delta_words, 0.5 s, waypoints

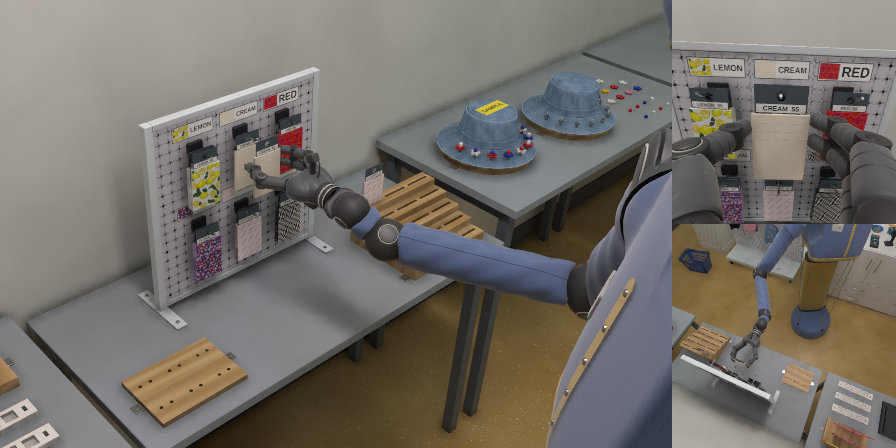R -101 939 1646, -68 1 73, 73 3 68, 73, tips 0 -53 176, 15 42 178, -15 42 178. Base. Camera 2076, 3 56 83, 100 -5 0

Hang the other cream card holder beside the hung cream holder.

R left 11 down 1 away 10 tipnear 1 close 15t500504499i500496500m500497499 B500500500
